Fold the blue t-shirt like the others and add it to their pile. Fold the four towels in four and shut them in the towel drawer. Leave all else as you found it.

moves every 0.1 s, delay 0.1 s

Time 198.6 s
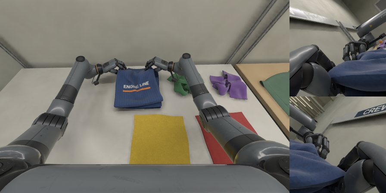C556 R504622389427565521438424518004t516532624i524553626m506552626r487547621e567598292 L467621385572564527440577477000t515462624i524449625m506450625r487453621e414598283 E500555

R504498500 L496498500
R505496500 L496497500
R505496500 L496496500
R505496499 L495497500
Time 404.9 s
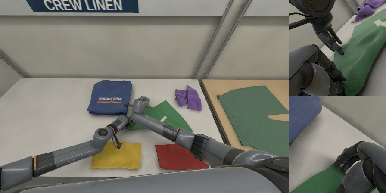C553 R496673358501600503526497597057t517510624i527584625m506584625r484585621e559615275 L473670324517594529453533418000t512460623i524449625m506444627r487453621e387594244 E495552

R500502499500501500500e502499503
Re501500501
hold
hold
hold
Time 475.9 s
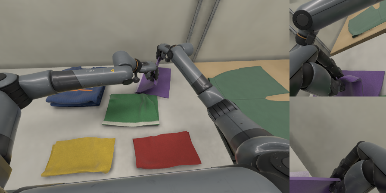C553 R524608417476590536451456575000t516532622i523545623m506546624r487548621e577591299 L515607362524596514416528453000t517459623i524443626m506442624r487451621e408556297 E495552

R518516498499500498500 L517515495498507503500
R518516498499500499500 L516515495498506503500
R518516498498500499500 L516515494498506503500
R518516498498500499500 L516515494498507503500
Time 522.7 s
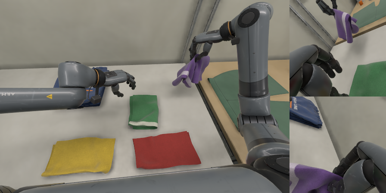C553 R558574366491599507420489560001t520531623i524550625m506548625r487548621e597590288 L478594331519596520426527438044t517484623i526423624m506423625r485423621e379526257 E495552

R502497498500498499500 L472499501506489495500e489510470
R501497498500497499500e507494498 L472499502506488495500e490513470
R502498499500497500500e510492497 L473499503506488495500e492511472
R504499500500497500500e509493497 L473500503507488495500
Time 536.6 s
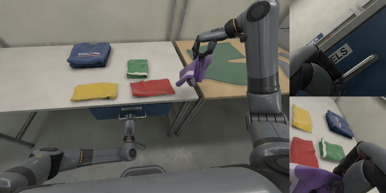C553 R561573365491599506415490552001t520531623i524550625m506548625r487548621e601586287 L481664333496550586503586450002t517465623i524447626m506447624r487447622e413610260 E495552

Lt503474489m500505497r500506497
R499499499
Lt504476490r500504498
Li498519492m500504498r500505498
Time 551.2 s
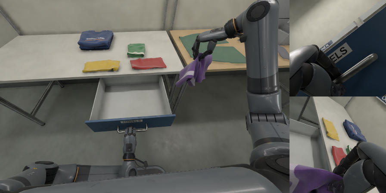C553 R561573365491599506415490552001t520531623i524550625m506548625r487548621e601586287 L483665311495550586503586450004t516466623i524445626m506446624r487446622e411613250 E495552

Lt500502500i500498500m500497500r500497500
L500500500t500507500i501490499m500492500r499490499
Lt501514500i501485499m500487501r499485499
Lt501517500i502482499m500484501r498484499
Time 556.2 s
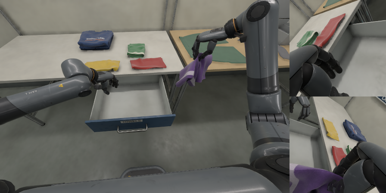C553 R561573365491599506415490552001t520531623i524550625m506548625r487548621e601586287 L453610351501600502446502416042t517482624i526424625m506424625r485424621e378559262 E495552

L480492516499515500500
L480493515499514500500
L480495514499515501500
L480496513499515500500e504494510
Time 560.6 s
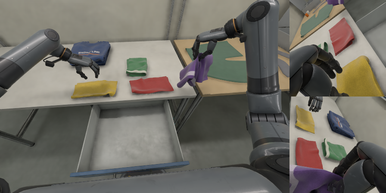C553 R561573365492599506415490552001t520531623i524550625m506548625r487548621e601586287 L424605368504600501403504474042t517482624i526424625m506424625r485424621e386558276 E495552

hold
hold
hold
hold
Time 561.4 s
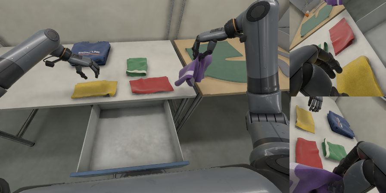C553 R561573365491599506415490552001t520531623i524550625m506548625r487548621e601586287 L424605368504600501403504474042t517482624i526424625m506424625r485424621e386558277 E495552

hold
hold
hold
hold
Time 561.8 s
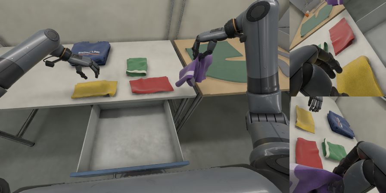C553 R561573365491599506415490552001t520531623i524550625m506548625r487548621e601586287 L424605368504600501403504474042t517482624i526424625m506424625r485424621e386558277 E495552

hold
hold
hold
hold
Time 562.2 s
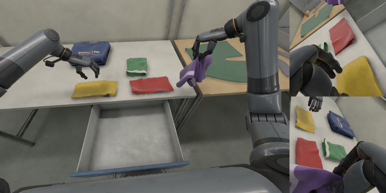C553 R561573365491599506415490552001t520531623i524550625m506548625r487548621e601586287 L424605368504600501403504474042t517482624i526424625m506424625r485424621e386558277 E495552

hold
hold
hold
hold
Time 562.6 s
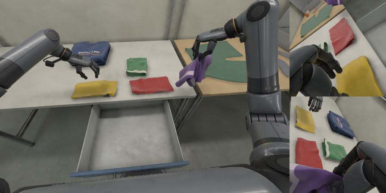C553 R561573365491599506415490552001t520531623i524550625m506548625r487548621e601586287 L424605368504600501403504474042t517482624i526424625m506424625r485424621e386558277 E495552

hold
hold
hold
hold
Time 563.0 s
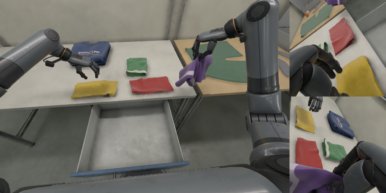C553 R561573365491599506415490552001t520531623i524550625m506548625r487548621e601586287 L424605368504600501403504474042t517482624i526424625m506424625r485424621e386558277 E495552

hold
hold
hold
hold
hold
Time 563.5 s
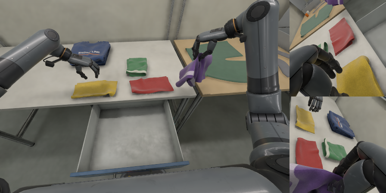C553 R561573365491599506415490552001t520531623i524550625m506548625r487548621e601586287 L424605368504600501403504474042t517482624i526424625m506424625r485424621e386558277 E495552

hold
hold
hold
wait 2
R496500495500498500500
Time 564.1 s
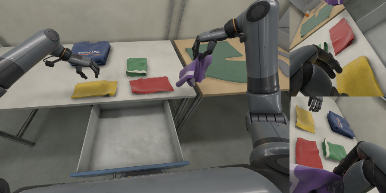C553 R561573365491599506415490552001t520531623i524550625m506548625r487548621e601586287 L424605368504600501403504474042t517482624i526424625m506424625r485424621e386558277 E495552

R491501489500496499500
R486502482500495499500e509499491
R482504478499493499500e512498488
R480506475499491499500
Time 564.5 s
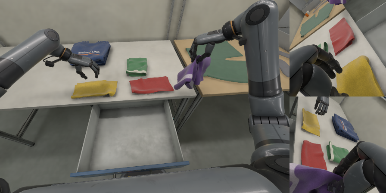C553 R556574358492600505411491546001t520531623i524550625m506548625r487548621e604586284 L424605368504600501403504474042t517482624i526424625m506424625r485424621e386558277 E495552

R477508473499491499500
R476510473499491499500
R476511474499490499500
R477511475499490499500
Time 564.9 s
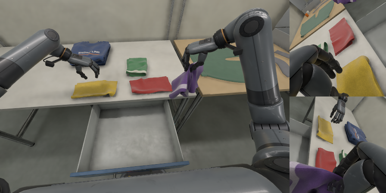C553 R545578346494600503406493533001t521531623i524550625m506547625r487548621e603590280 L424605368504600501403504474042t517482624i526424625m506424625r485424621e386558277 E495552

R477512476499490498500
R476514477499490498500
R476514478499491498500
R475516477499491498500
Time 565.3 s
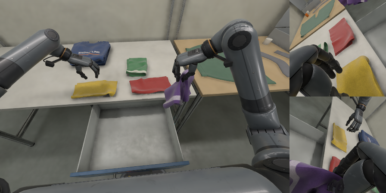C553 R535584336496600501402496519001t521531623i524550625m506547625r487548621e602593278 L424605368504600501403504474042t517482624i526424625m506424625r485424621e386558277 E495552

R474518477499491498500
R474521478500491498500
R474523479500491497500
R477524481500492497500
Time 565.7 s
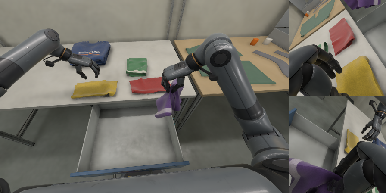C553 R524594326500600500400500506001t521531623i524550625m506547625r487548621e600596277 L424605368504600501403504474042t517482624i526424625m506424625r485424621e386558277 E495552

R480525484500492498500
R484526488500492497500
R488528492500494496500e494507498
R490530495500496495500
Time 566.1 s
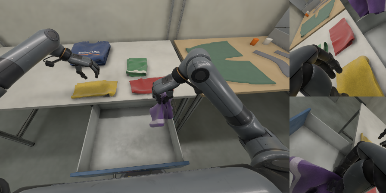C553 R517605320505600501400505495000t522531623i524550625m506547625r487548621e598599276 L424605368504600501403504474042t517482624i526424625m506424625r485424621e386558277 E495552

R491532496500498494500
R492533497501499494500
R494535497501498494500i498474486
R495535498500498494500
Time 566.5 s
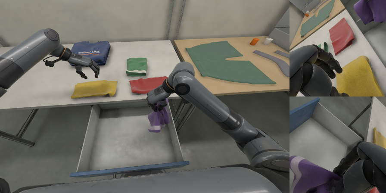C553 R514620319514599501401514492000t522531623i524550625m506546624r487548621e597601274 L424605368504600501403504474042t517482624i526424625m506424625r485424621e386558277 E495552

R496532498500499495500
R498525499501499496500
R499518499501499497500
R499510500501500497500
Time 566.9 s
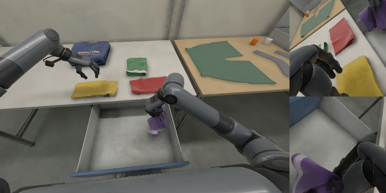C553 R513632318521598502403521491000t522531623i524550625m506546624r487548621e596602273 L424605368504600501403504474042t517482624i526424625m506424625r485424621e386558276 E495552

R498505501501500496500
R496504502500500494500
R494505502500500492500m500489493
R492505503501500491500
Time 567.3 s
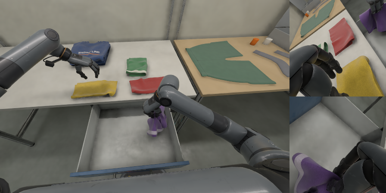C553 R512634319529596502405529491000t522531623i524550625m506546624r487548621e593602277 L424605368504600501403504474042t517482624i526424625m506424625r485424621e386558277 E495552

R490506503501500490500
R489507503501500489500
R489508504501500489500
R488508504501500489500
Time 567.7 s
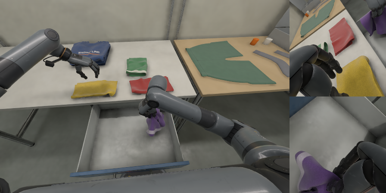C553 R508637321544590504411544492000t522531623i524549625m506546624r487548621e585601285 L424605368504600501403504474042t517482624i526424625m506424625r485424621e386558277 E495552

R486508504501500490500
R484508506501499490500
R483509506501499489500
R482509506501500489500
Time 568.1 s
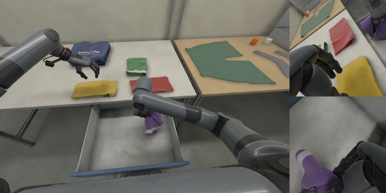C553 R502641324558581505419558492000t522530623i524549624m506545624r487548621e574600293 L424605368504600501403504474042t517482624i526424625m506424625r485424621e386558277 E495552

R481509505501500490500
R481508504501500492500
R482507503501500495500
R483507503501499497500
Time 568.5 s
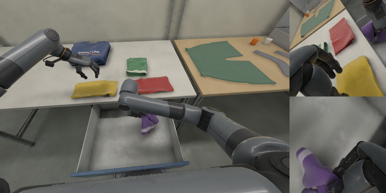C553 R494644326568573506427568493000t521530623i524549624m506545624r487548621e562599297 L424605368504600501403504474042t517482624i526424625m506424625r485424621e386558276 E495552

R483507502500499497500
R482507501500500497500
R481507501501500498500
R481506500501500498500
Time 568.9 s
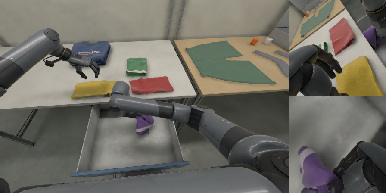C553 R487647327571571507430571494000t521530623i524549624m506545624r487548621e552597299 L424605368504600501403504474042t517482624i526424625m506424625r485424621e386558276 E495552

R482506499e482490507
R482506499e485485510
R482506499500499500500e485486509
R482506499e483491504
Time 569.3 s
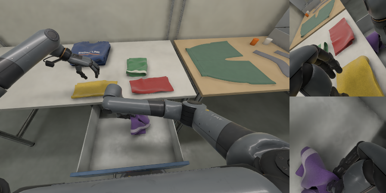C553 R479650326572569507431572494000t521530623i524549624m506545624r487548621e545592302 L424605368504600501403504474042t517482624i526424625m506424625r485424621e386558277 E495552

R483506499
R483506498
R483506498
R482507498
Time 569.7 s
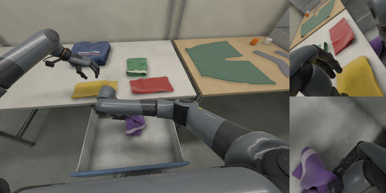C553 R471653326572569507431572494000t521530623i524549624m506545624r487548621e537591301 L424605368504600501403504474042t517482624i526424625m506424625r485424621e386558277 E495552

R483507498500500501500
R484506498e485493499
R486505498500500501500e486489502
R489504499e489490502
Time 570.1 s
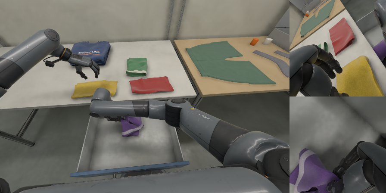C553 R464656325571570507430571494000t521530623i524549624m506545624r487548621e529588300 L424605368504600501403504474042t517482624i526424625m506424625r485424621e386558277 E495552

R492503499e493493501
hold
hold
R500500500
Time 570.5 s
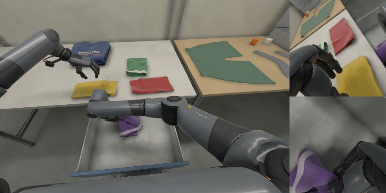C553 R462657325571570507430571494000t521530623i524549624m506545624r487548621e527587301 L424605368504600501403504474042t517482624i526424625m506424625r485424621e386558277 E495552

hold
hold
R498501499
R497502499e496495501
R494504499499500501500e494493501
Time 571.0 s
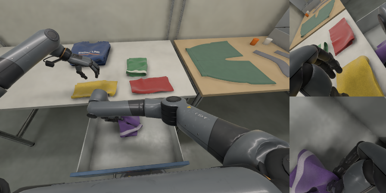C553 R461658325571570507430571494000t521530623i524549624m506545624r487548621e526586301 L424605368504600501403504474042t517482624i526424625m506424625r485424621e386558277 E495552

R492504500e491494499
R491506499e489494497
R491506499500500501500e488495497
R491506499e488496496
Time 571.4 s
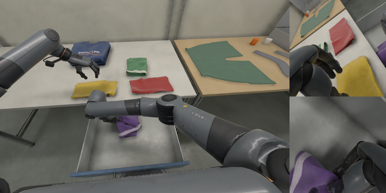C553 R458660325570571506429570493000t521530623i524549624m506545624r487548621e522583300 L424605368504600501403504474042t517482624i526424625m506424625r485424621e386558277 E495552

R490506499500500501500e487496495
R490507499500500502500e489496495
R490507499500500503500e493496495
R491507500500500504500e495497497
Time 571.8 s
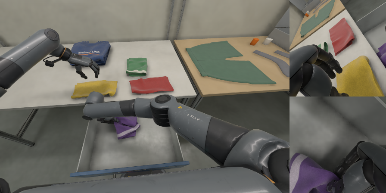C553 R453663325568573506427568494000t521530623i524549624m506545624r487548621e517582297 L424605368504600501403504474042t517482624i526424625m506424625r485424621e386558277 E495552

R491506499499499505500e497499498
R493506499499500505500e498499500
R493506499500500504500e497498499
R494505499500500503500e497498499
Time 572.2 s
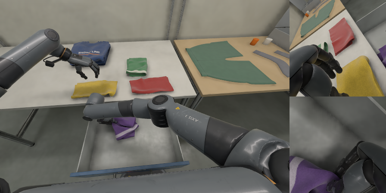C553 R449666324563578505423563493000t521530623i524549625m506545624r487548621e515581297 L424605368504600501403504474042t517482624i526424625m506424625r485424621e386558277 E495552

R496503499e498497499
R498501500500500501500
hold
hold
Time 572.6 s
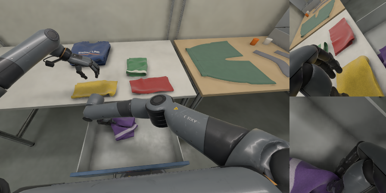C553 R448667324561579505421561493000t521530623i524549625m506546624r487548621e514580297 L424605368504600501403504474042t517482624i526424625m506424625r485424621e386558277 E495552

hold
R500500499500500502500
R499500499499500504500
R498501500499500505500
R497501501499500507500
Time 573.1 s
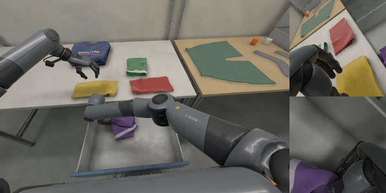C553 R448667324558581505419558493000t521531623i524549625m506546624r487548621e517581298 L424605368504600501403504474042t517482624i526424625m506424625r485424621e386558277 E495552

R497501500499500508500
R497502500499500509500e516499509
R497502499499500509500
R497501500499500508500e512497507
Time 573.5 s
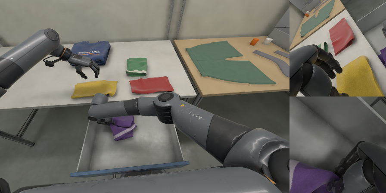C553 R446669324548588504413548492000t521531623i524550625m506546624r487548621e523581302 L424605368504600501403504474042t517482624i526424625m506424625r485424621e386558277 E495552

R498501499500500506500
R499501500500500504500
hold
R500500501500500501500
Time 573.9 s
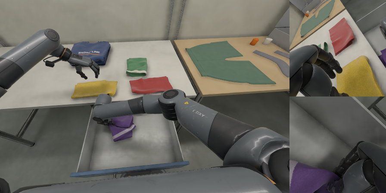C553 R445669324541591503409541492000t521531623i524550625m506546624r487548621e526581303 L424605368504600501403504474042t517482624i526424625m506424625r485424621e386558277 E495552

hold
hold
Rt501540480
Rt499530488i499485493m500498497r499506501
Rt497507498i501507500m500515501r499516501
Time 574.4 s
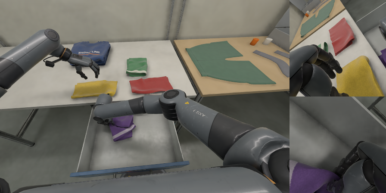C553 R445669324540591504409540492001t521531623i524551625m506547624r487549622e526581303 L424605368504600501403504474042t517482624i526424625m506424625r485424621e386558277 E495552

Rt495489500i502521500m500528502r498524500
Rt495485501i502521500m500523501r498517499
Rt496483501i502521498m500517499
Rt499493500i501509499m500505498r499506499
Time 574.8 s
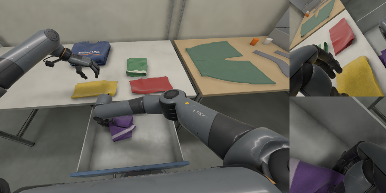C553 R445669324540591504409540492037t517520624i526573625m506574626r485571621e526581303 L424605368504600501403504474042t517482624i526424625m506424625r485424621e386558277 E495552

Ri500502500m500501499
Rt501501500
Ri500498500
hold
hold
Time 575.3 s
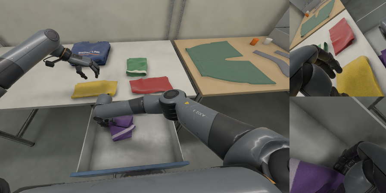C553 R445669324540591504409540492040t517518624i526575624m506575624r485575621e526581303 L424605368504600501403504474042t517482624i526424625m506424625r485424621e386558277 E495552

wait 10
R497497499500500502500
R495494499500500505500
R495490499499500507500
R495485500499500509500
R499478500499501510500
